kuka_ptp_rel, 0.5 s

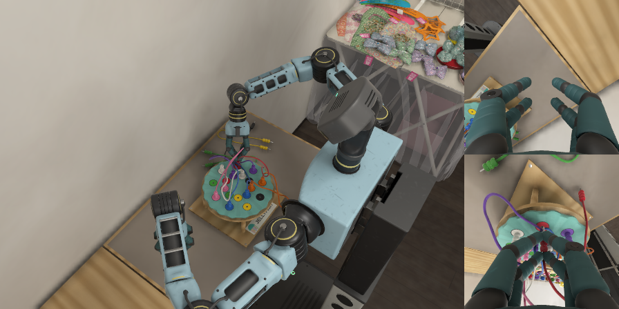R joints 92 37 -105 93 -62 70 11, 439 -72 172, -27 36 -89, -80 -60 0, 0, tips 18 -4 132, 19 7 134, -19 9 133, -19 -4 133. L joints 76 88 -73 128 -89 92 87, 362 338 230, 0 0 -100, 68 73 0, 30, tips 18 23 131, 19 -23 131, -19 -23 131, -19 23 131. Torso joints 751. Base. Camera -92 681 1360, 36 -49 -79, -80 -60 0

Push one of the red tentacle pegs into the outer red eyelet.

R: PTP_REL {A1 0.33, A2 3.11, A3 0.04, A4 0.80, A5 0.17, A6 1.31, A7 -2.00}
L: PTP_REL {A1 0.02, A2 -0.02, A3 0.01, A4 0.05, A5 0.00, A6 0.03, A7 0.07}
